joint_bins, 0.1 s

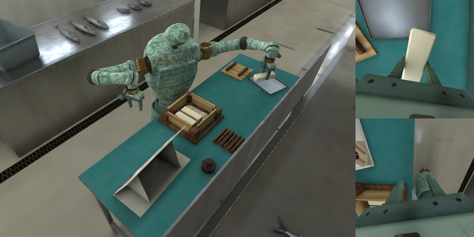R joints 153 80 -114 123 -120 132 -135, 401 -374 189, 0 0 -100, -77 -64 0, 60. L joints 104 88 -69 92 -142 139 32, 433 559 157, 1 0 -100, 99 -16 1, 47. Torso joints 186. Base. Camera 1463 -587 1162, -64 29 -71, 42 91 0

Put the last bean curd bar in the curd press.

128 128 128 128 128 128 128 139 127 126 130 142 131 130 136 104 128 128 128 128
